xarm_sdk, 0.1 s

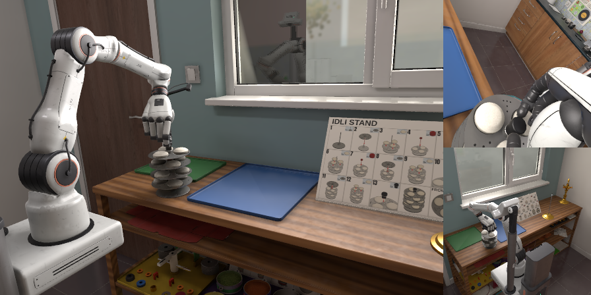R 513 -7 1004, 1 1 -100, -80 -59 -1, 17, tips 24 39 154, 24 94 157, 9 61 105, -14 57 94, -30 56 84. Base. Camera -398 -873 1312, 80 55 -25, 55 -83 -6
arm.set_servo_cartesian([513.0, -7.3, 1003.7, -179.4, -0.1, -53.5])
arm.set_gripper_position(104)
arm.move_thumb(24.4, 39.5, 154.5)
arm.move_index(24.3, 93.6, 156.6)
arm.move_middle(9.0, 61.4, 105.3)
arm.move_ring(-14.0, 56.7, 93.7)
arm.move_little(-30.3, 55.7, 84.2)
base.move(0.0, 0.0, 0.0)

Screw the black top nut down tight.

arm.set_servo_cartesian([512.0, -7.6, 1003.9, -179.8, -0.4, -27.0])
arm.set_gripper_position(103)
arm.move_thumb(24.5, 39.6, 154.4)
arm.move_index(23.8, 92.8, 156.5)
arm.move_middle(9.0, 61.5, 105.6)
arm.move_ring(-14.1, 56.6, 93.9)
arm.move_little(-30.0, 55.7, 84.2)
base.move(0.0, 0.1, 0.0)
